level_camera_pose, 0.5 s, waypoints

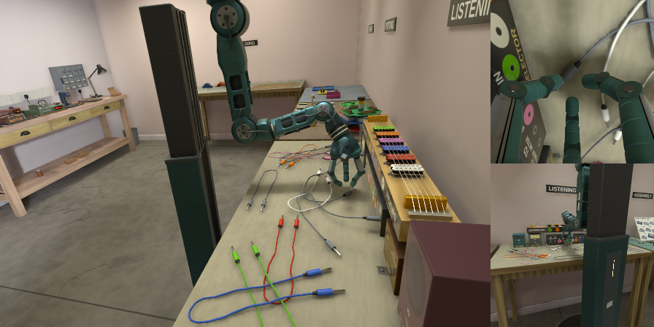R 298 452 867, 7 100 -1, -66 6 75, 29, tips 0 -23 153, 20 11 152, -19 11 153. Base. Camera 505, -4 38 92, 100 10 0
R575613467507600499434506575029t500500500i500500500m500500500 B500500500

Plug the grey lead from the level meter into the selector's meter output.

R573623465507600499433506574029m499500500
